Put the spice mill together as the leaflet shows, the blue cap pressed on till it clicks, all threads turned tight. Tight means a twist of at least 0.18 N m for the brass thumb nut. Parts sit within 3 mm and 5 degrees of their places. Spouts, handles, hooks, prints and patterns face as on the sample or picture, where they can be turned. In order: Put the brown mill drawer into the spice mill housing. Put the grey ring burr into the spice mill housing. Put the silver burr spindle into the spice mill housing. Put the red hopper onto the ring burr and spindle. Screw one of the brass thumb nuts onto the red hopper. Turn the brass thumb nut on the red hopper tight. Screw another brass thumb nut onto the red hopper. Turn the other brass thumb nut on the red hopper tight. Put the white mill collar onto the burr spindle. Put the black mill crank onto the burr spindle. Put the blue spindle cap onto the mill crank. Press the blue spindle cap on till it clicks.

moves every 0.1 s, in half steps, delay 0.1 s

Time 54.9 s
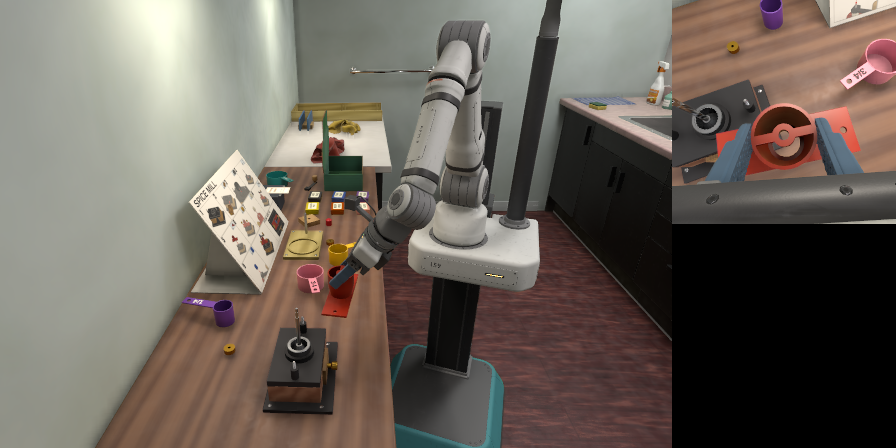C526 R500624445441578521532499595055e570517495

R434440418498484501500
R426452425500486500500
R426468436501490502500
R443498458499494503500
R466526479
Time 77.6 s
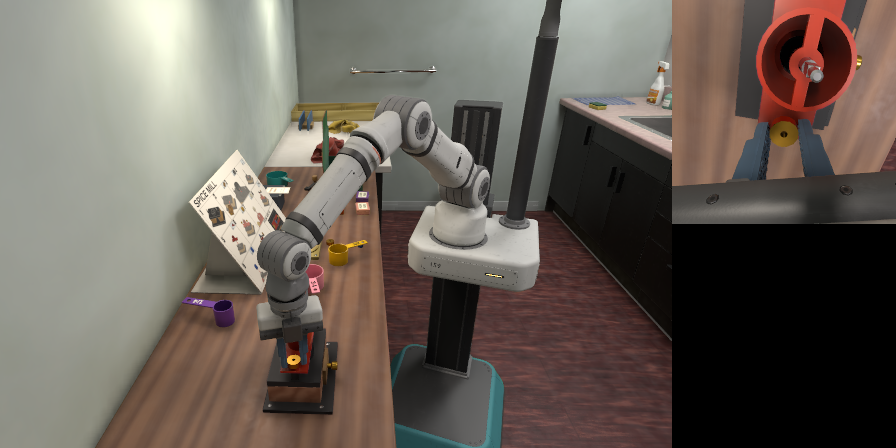C526 R479646407500600500600500509025e536549471

R501498502502618499500
R501498502502618499500
R501498502500618500500
R501498502500618500500
R501498502500618500500
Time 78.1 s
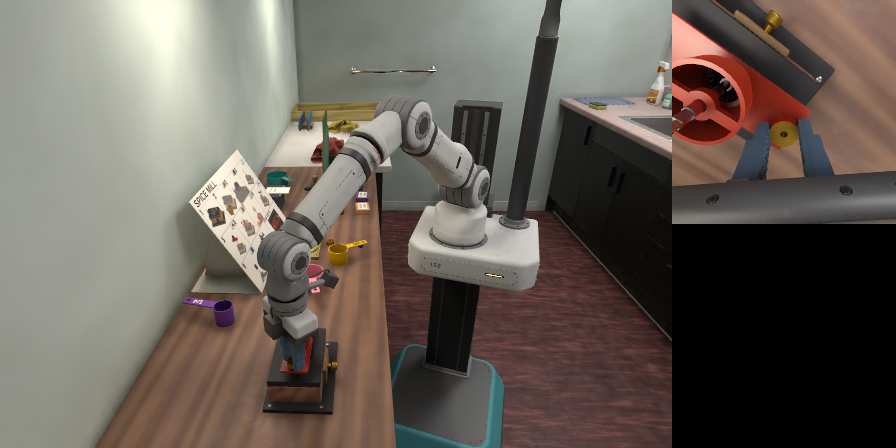C526 R479646407500600500552500415025e536550471

R501498502500618500500
R501498502500618500500
R501498502500618500500
R501498502500618500500
R501498502500620500500
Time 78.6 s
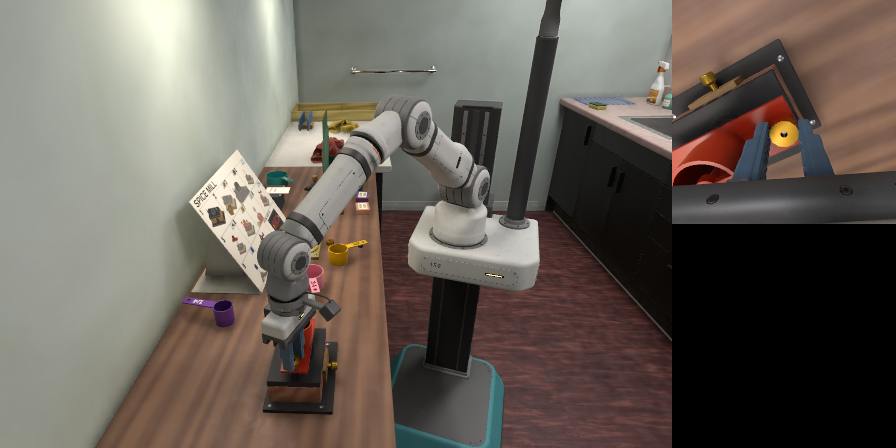C526 R479647407500600500446500416025e536549471

R501498502502620499500
R500498500502618499500
R500498500500618500500
R500498500500618500500
R500498500500610500500
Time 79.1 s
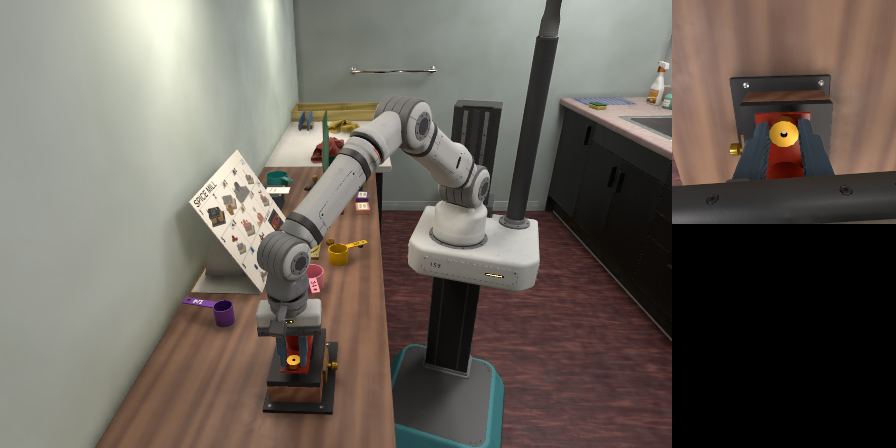C526 R479647407500600500401500512025e536550470

R500498500500568500500
R500498500500524500500
hold
hold
R500498500500488500510
